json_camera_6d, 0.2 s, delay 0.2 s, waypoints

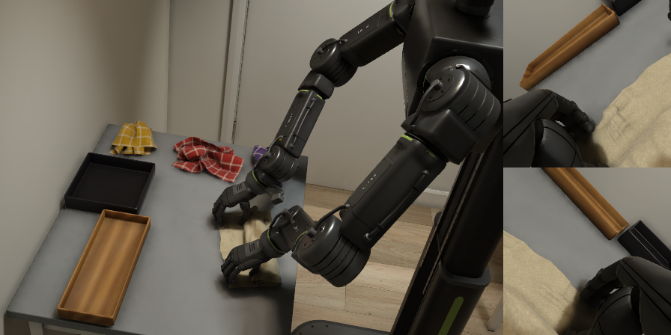R -51 137 1567, -12 80 58, -99 -3 -16, 36, tips 13 15 105, 18 64 105, 3 63 105, -11 64 102, -23 66 91. L -24 242 1441, -14 73 66, 99 4 17, 36, tips 12 -15 104, 18 -63 105, 3 -63 105, -11 -64 102, -23 -65 92. Base. Camera 1111, 11 -77 -63
{"right": {"position": [-0.051, 0.137, 1.567], "rotation": [0.108, 0.594, -0.797, -0.987, -0.034, -0.159], "gripper": 0.036, "thumb": [0.013, 0.015, 0.105], "index": [0.018, 0.064, 0.105], "middle": [0.003, 0.063, 0.105], "ring": [-0.011, 0.064, 0.102], "little": [-0.023, 0.066, 0.091]}, "left": {"position": [-0.024, 0.242, 1.441], "rotation": [-0.100, -0.678, 0.729, 0.985, 0.036, 0.168], "gripper": 0.036, "thumb": [0.012, -0.015, 0.104], "index": [0.018, -0.063, 0.105], "middle": [0.003, -0.063, 0.105], "ring": [-0.011, -0.064, 0.102], "little": [-0.023, -0.065, 0.092]}, "base": [0.000, 0.000, 0.000]}

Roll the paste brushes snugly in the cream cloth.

{"right": {"position": [-0.051, 0.139, 1.569], "rotation": [0.108, 0.594, -0.797, -0.987, -0.034, -0.159], "gripper": 0.037, "thumb": [0.012, 0.015, 0.105], "index": [0.017, 0.064, 0.105], "middle": [0.003, 0.063, 0.105], "ring": [-0.011, 0.065, 0.102], "little": [-0.023, 0.066, 0.091]}, "left": {"position": [-0.024, 0.245, 1.443], "rotation": [-0.100, -0.677, 0.729, 0.985, 0.036, 0.168], "gripper": 0.036, "thumb": [0.012, -0.014, 0.104], "index": [0.018, -0.064, 0.105], "middle": [0.003, -0.063, 0.105], "ring": [-0.011, -0.064, 0.102], "little": [-0.023, -0.066, 0.092]}, "base": [0.000, 0.000, 0.000]}
